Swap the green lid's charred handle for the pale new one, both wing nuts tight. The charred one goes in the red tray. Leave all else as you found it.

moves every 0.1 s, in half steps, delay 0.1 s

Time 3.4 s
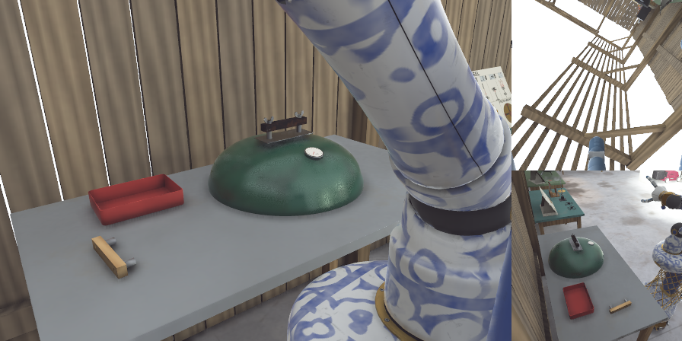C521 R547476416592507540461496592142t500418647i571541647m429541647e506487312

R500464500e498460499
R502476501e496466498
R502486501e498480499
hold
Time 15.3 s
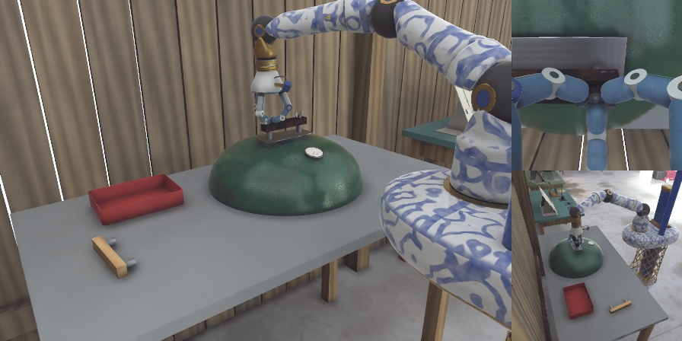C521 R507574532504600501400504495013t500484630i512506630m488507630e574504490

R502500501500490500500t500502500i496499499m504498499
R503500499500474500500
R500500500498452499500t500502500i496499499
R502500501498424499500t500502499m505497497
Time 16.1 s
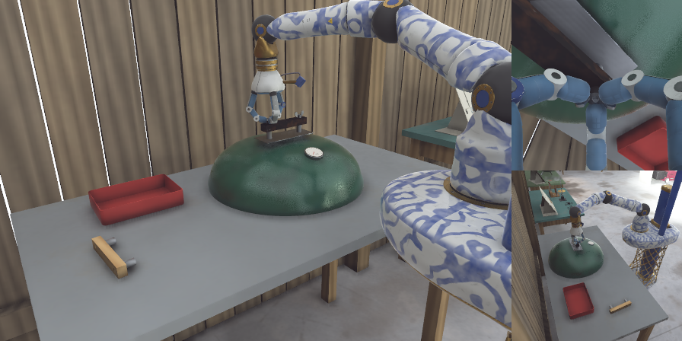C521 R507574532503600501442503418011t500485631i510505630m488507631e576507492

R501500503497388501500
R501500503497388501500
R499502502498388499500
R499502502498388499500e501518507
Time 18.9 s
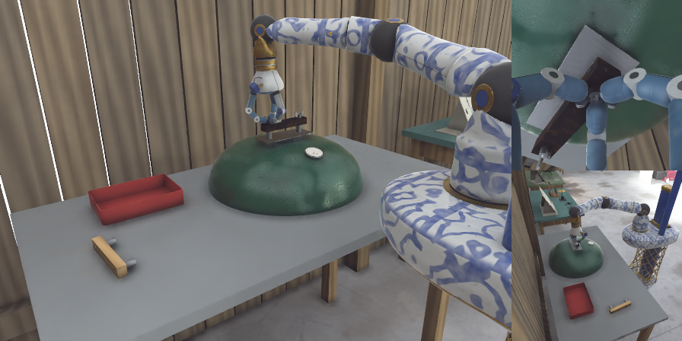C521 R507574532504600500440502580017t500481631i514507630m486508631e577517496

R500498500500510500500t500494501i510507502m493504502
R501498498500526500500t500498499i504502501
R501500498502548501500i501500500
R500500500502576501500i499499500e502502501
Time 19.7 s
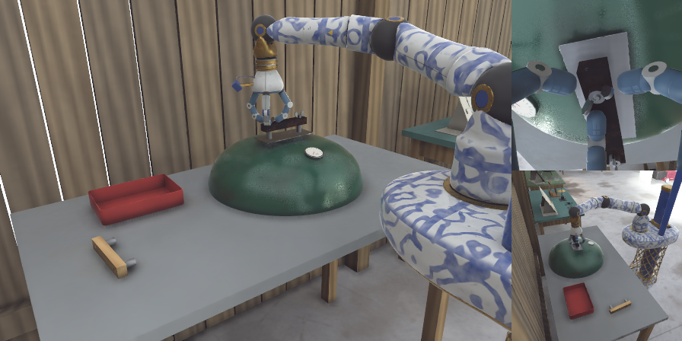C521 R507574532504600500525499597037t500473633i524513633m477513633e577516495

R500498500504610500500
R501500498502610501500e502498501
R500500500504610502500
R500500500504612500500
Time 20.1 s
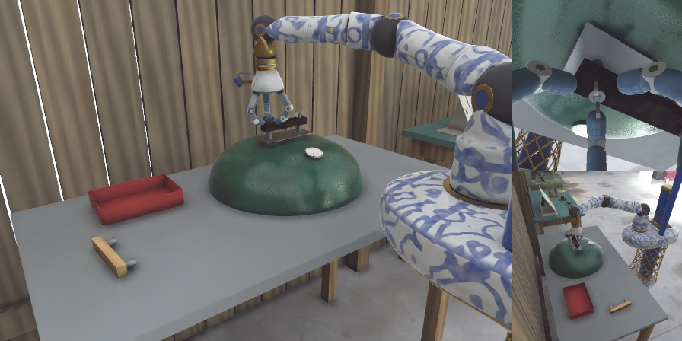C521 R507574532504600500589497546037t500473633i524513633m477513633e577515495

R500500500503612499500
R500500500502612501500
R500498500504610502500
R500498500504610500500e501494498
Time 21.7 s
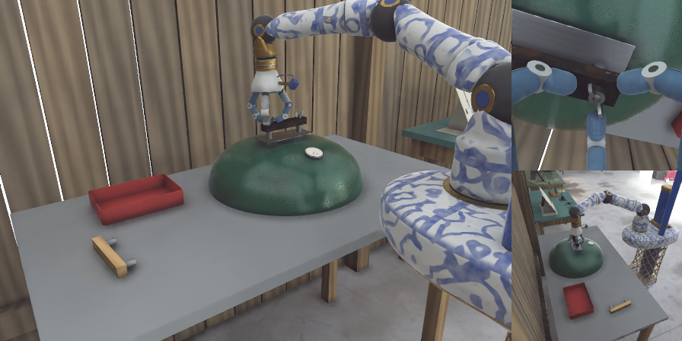C521 R507574532504600501403504476037t500473633i524513633m477513633e575506491

R500500500500522500500
hold
R500500500500500500500
hold
R500498500500498500500t500503500i497499500m503499500
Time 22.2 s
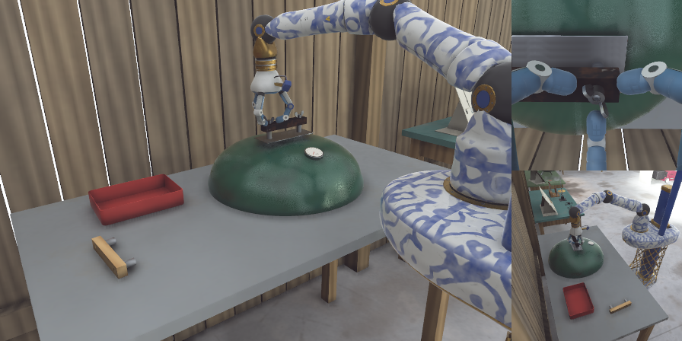C521 R507574532504600501400504495037t500473633i524513633m477513633e574505491

R500500500500494500500t500508500i492496500m508496500
R500500500500490500500t500512500i489494500m510494500
R500500500500490500500t500500499i498499499m502499499
R500500500500492500500t500502498i496497497m504497497
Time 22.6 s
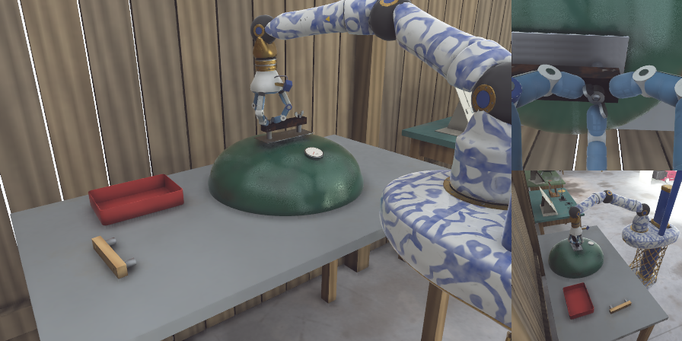C521 R506574532504600501401504490020t500482633i516509633m484509633e574505491

R500500500500494500500t500503497i494496495m506496495
R500500500500490500500i494497497m506497497
R500500500498474499500i496498498m505498498
R500498500498452499500t500500501i500500501m502500500
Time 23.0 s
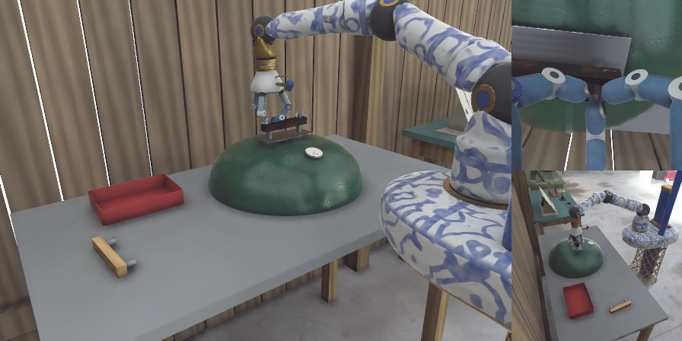C521 R506574532504600501402504482013t500484630i512507630m487506630e574505491

R501498498497424501500
R501500498497402501500t500500501i499499500
R498500499497392501500t500501500i498499499m504500499
R499500497498390499500t500502499i497498498m505499498
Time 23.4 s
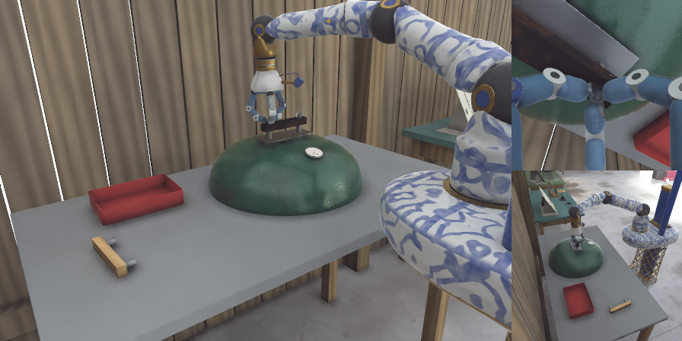C521 R506574532504600500430503428014t500484631i512507631m486506631e575507492

R501500498498390499500t500502499i496498498
R501500498497388501500t500502499m506499497
R501500498497388501500i496498498e509516509
R501500498497390501500t500503499i495497497m507499497
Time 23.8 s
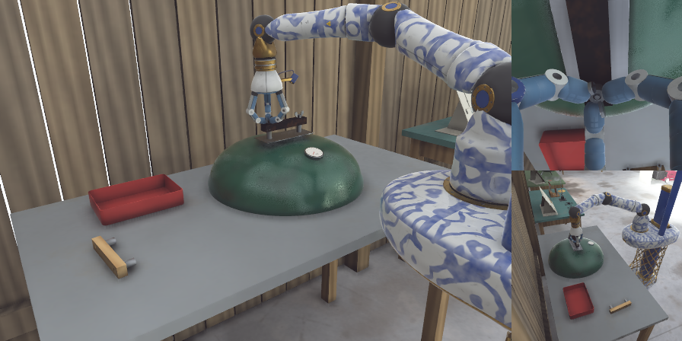C521 R506574532504600500507500400011t500486630i512507630m488505631e575509493

R500500500497390501500
R500500500497388501500i494496497
R502500501498388499500
R501500498498390499500
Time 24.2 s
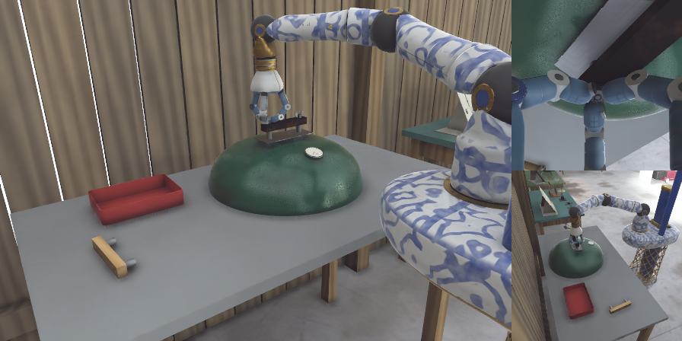C521 R506574532503600500579497439010t500487630i512507631m488504631e576512494

R501500498497390501500
R500500500497388501500i495496497
R500502500496388500500m506501498
R502502501496390500500t500501500
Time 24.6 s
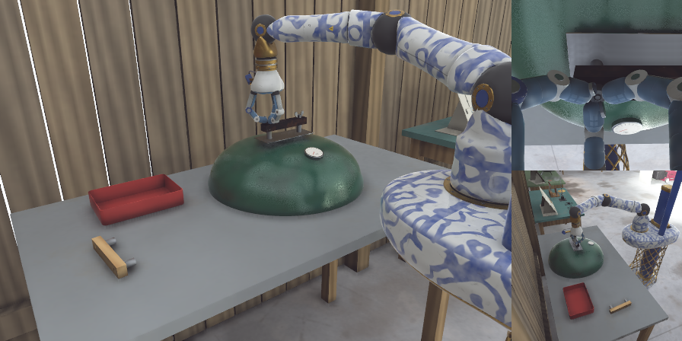C521 R507574532503600501600497507010t500487630i511507631m488504631e577513495

R502500501497390501500i496496498m505501498
R500502500497388501500e500512504
R500502500498390499500m504502498
R500502500498390499500i497497498m504502499
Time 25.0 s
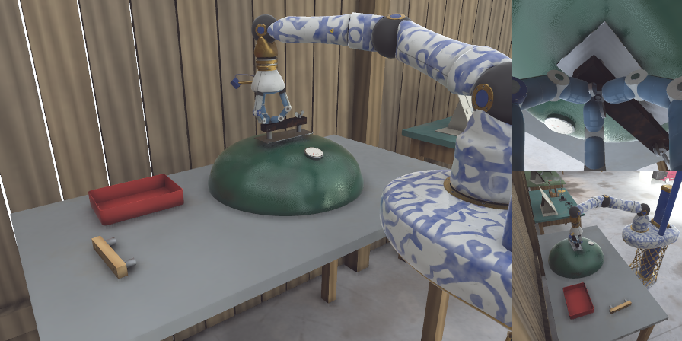C521 R507574532503600500552498585010t500487631i512507631m489504631e577515495

R500502500496390498500t500499500
R500502500496388500500m504502499
R500502500496388500500
R500502500498396499500t500501499m504500498e498514504
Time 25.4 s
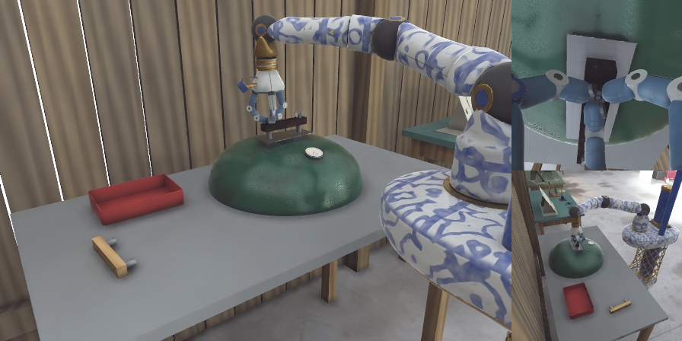C521 R507574532503600500471501596010t500486631i512507631m489504631e577516496

R500502500498438499500t500502499i495497497m505499497
R500502500498478499500
Rt500502499i494496497m506499497
hold
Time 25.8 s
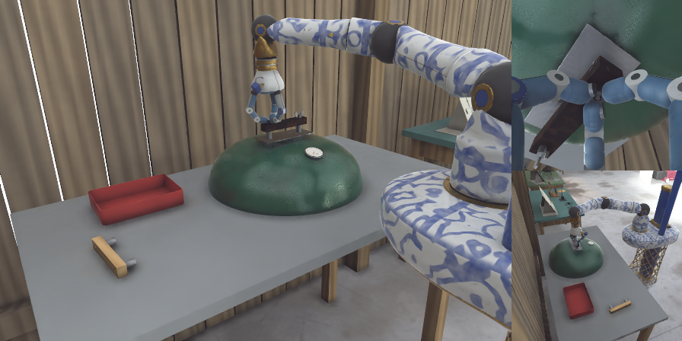C521 R507574532504600500437502577010t500487630i512507631m488504631e577518496

Ri496497498m505500498
R499500497500504500500t500501500i499499499m502500499
R499498497500506500500t500499500i501500500m499500500
R498498499500506500500t500498500i501501500m499501500
R498500499500506500500t500497500i502501500m499501500
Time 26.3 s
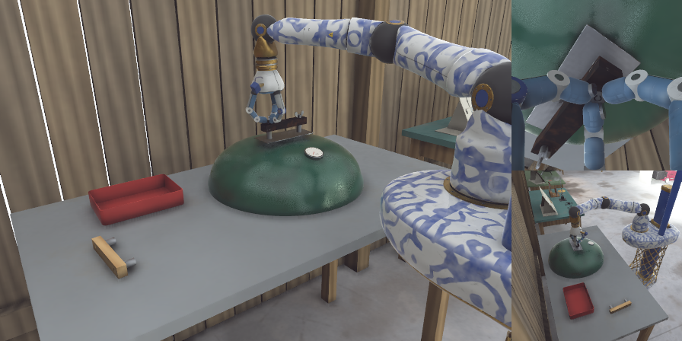C521 R507574532504600500439502579010t500487630i512507631m488504631e577518496

R500500500500508500500t500497500i503501500m498502500
R500500500502510501500t500494500i506503500m494505500
R500500500503526499500t500490501i509505501m489509500
R500498500501548498500m490509501
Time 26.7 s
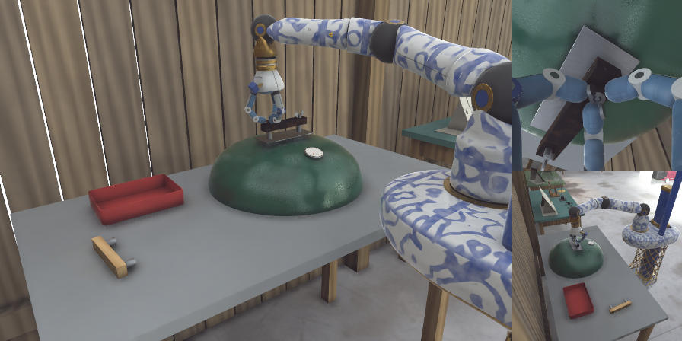C521 R506574532504600500443502582017t500483630i515509631m485505631e577518496

R500498500502576501500t500494502i505503502m495505502
R500500500504598502500m499502501
R503500499503608499500
R500500500503612499500i501500500
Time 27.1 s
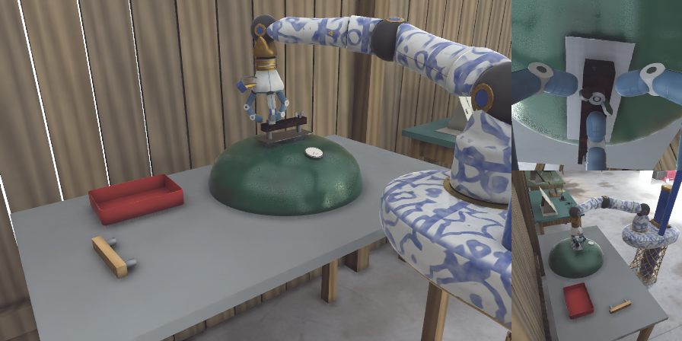C521 R506574532504600501484500599036t500474632i522513632m476513632e577517495

R500500500502612501500
R500498500504610502500e504496500
R500498500504610500500
R500500500503612499500
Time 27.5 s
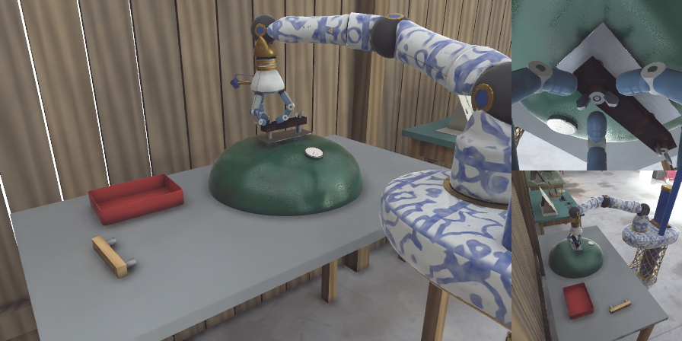C521 R506574532504600500571497571037t500474633i523513633m477514632e577515495

R501500498502612501500
R501500498504610502500
R500498500504610500500e501494498
R500498500503612499500
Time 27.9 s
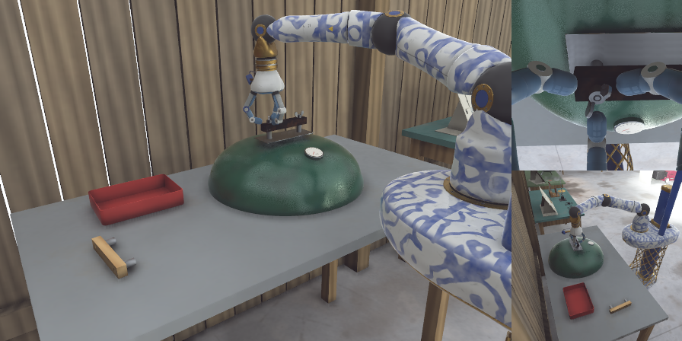C521 R507574532503600500600497495037t500474633i523513633m477514632e577513494

R500500500502612501500
R500500500502610501500
R500498500503610499500
R500498500503612499500
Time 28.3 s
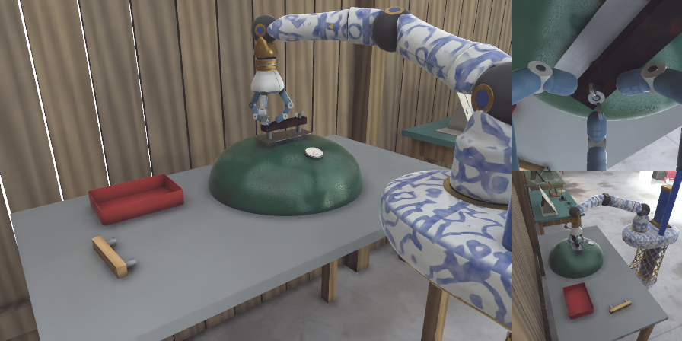C521 R507574532503600500562498422037t500474633i523513633m477514632e577511494

R500500500503610499500e500494496
R500500500503610499500
R498500499503612499500
R500498500504612500500
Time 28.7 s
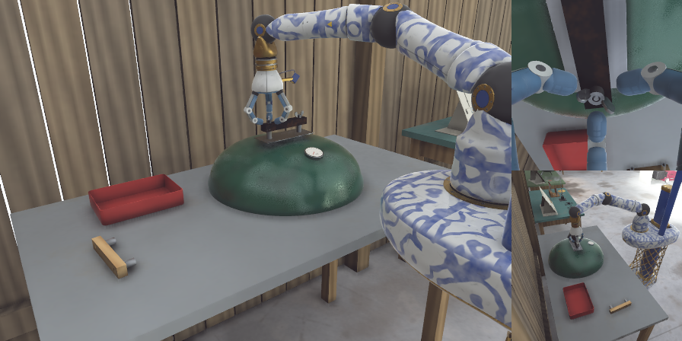C521 R507574532504600500483501401037t500474633i523513633m477514632e576509493

R500498500504612502500
R500500500502610501500
R500500500502610501500e495494497
R500500500503602499500
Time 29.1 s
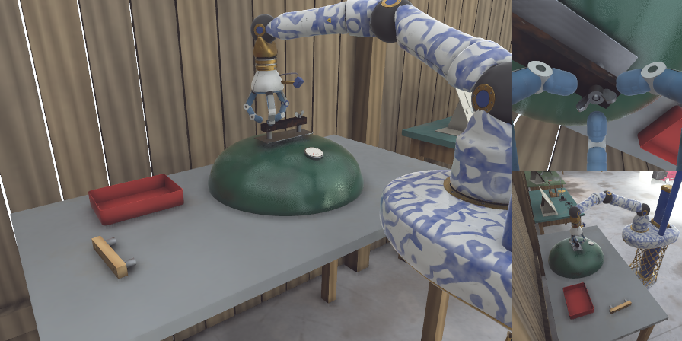C521 R507574532504600501421503439037t500474633i523513633m477514632e575506491

R501498498502564501500
R500498500500522500500
R502500501
hold
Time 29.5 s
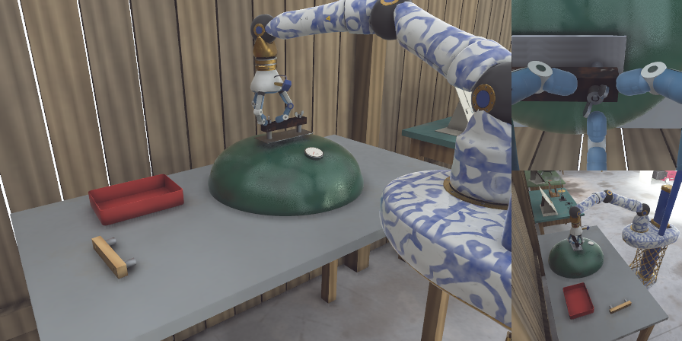C521 R506574532504600501400504495037t500474633i523513633m477514632e574505491

R501500498500500500500
hold
R498500499500504500500t500506500i495497500m505497500
R497500501500514500500t500511500i490495500m509495500
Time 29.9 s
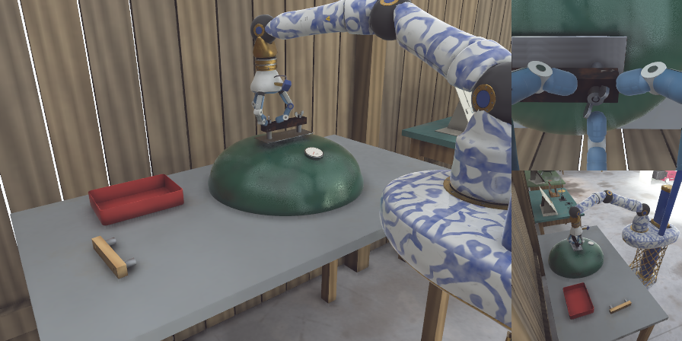C521 R507574532504600500400504495037t500474633i523513633m477514632e574505491

R497500501500514500500t500511500i490494500m510494500
R498500499500504500500t500500499i498499499m502499499
R500500500500496500500t500501498i496498497m504497497
R500500500500494500500t500503497i495497496m505497496
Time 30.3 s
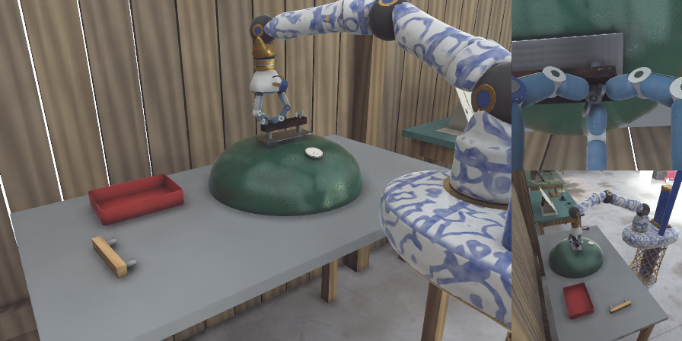C521 R506574532504600500400504502017t500483633i514508633m485509632e574505490

R500500500500484500500t500506497i493496496m507496496
R501500498500464500500t500498501i501500502m499501502
R501500498497438501500t500498501i502501502
R501500498497410501500t500501500i500499500m500500501
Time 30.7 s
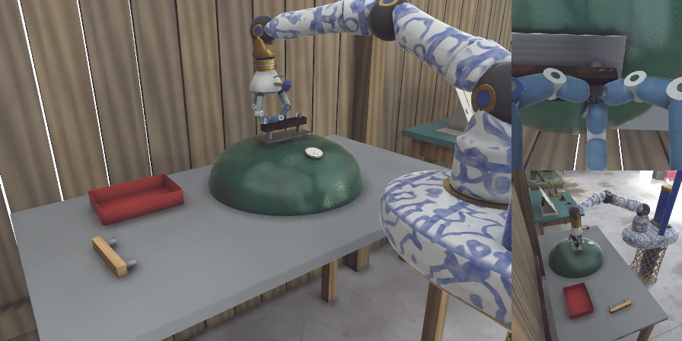C521 R506574532504600501401504487011t500484631i510507630m489506629e574505491

R503500499498392499500t500505499i497496498m505497498
R503500499498386499500t500505498i496495497m506496496
R503500499497386501500t500505498i496495498m505497497
R503500499497386501500t500505498i496495498e508516511
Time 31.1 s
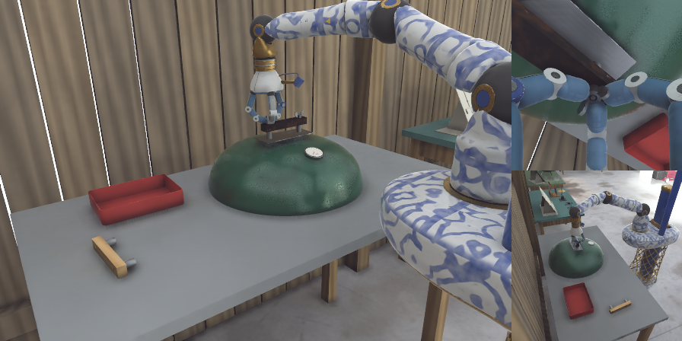C521 R506574532504600500437503422010t500484632i510508630m490506630e575507492

R502498501497386501500m503498499
R502500501497386501500t500505498
R502500501498386499500
R502500501498386499500i498496498m502498499
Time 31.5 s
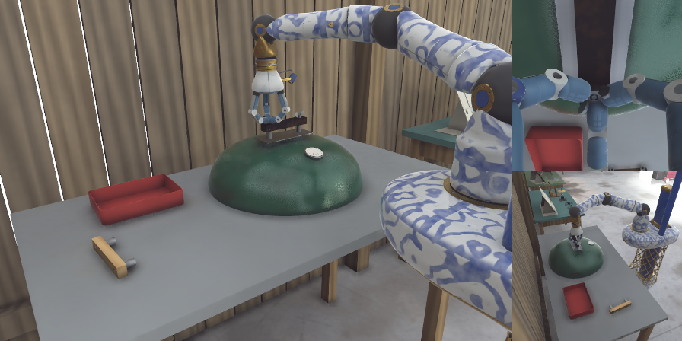C521 R507574532503600500508500400009t500485632i508508630m491506630e577510494

R500500500497386501500t500503498i499496499m501498499
R501500503496386500500t500502499i500496500m500499500
R499500502496386500500i501497500m499499500
R499500502497386501500t500502500i502497500m499500501
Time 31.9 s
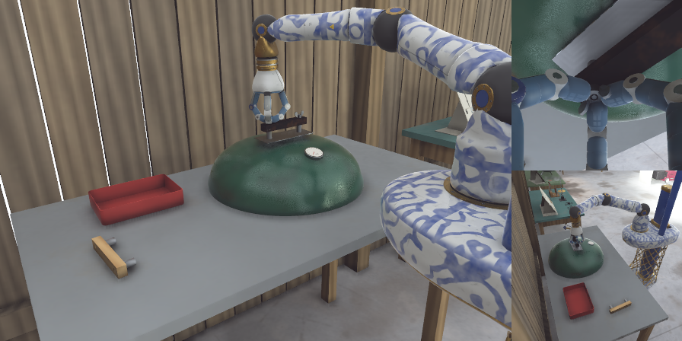C521 R507574532503600500587497450009t500485632i508508631m490506631e577512494

R499502502497386501500t500501500m498500501
R499502502498386499500e500516504
R499500502498386499500i502497501
R497502501497388501500
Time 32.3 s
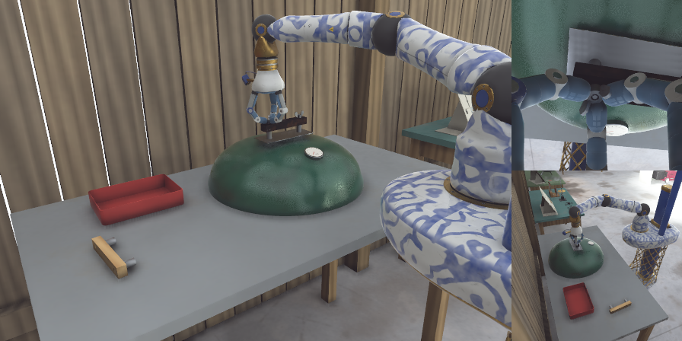C521 R507574532504600500594496534011t500485632i509508631m489506632e577514495

R498502499496386500500
R497502501496386500500
R497502501498386499500i501498500
R498502499498386499500
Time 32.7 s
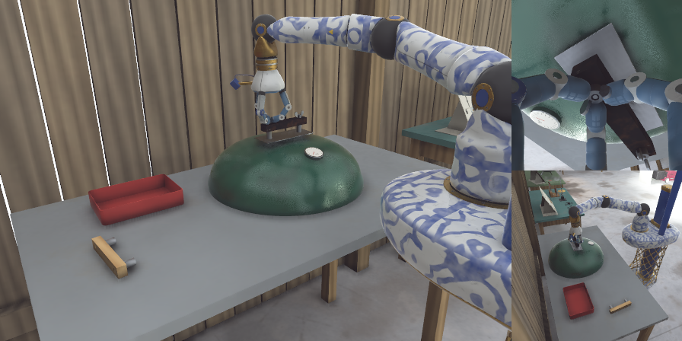C521 R507574533504600500536499593011t500485632i509508631m488506632e577516495

R496502498497386501500
R496502498496386500500i501497500m501500500
R499500497498412499500i501497500
R499500497500458500500t500502499m502500499e498510504
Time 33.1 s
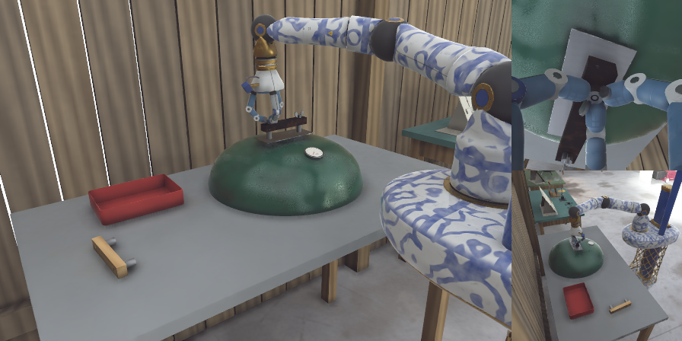C521 R506574533503600500452502588011t500485632i509509631m488506632e576517495

hold
hold
Rm501499500
R501500498500502500500t500501500i500498500
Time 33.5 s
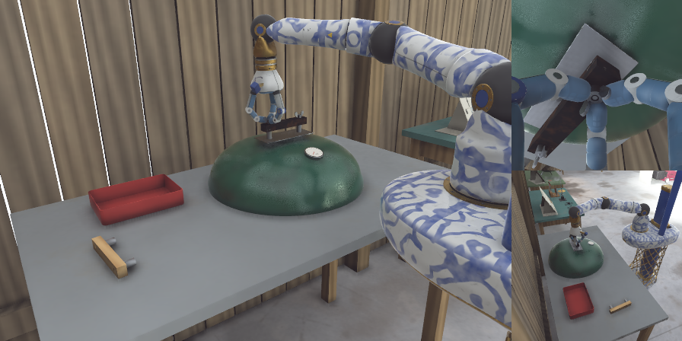C521 R506574532503600500437502578010t500486632i509509631m489506632e577518496

R502500496500504500500t500499500i500499500m500499500
R502498496500506500500i501500500m499501500
R502498496500508500500t500498500i502500500m498501500
R501500498500508500500t500497500i503501500m498501499
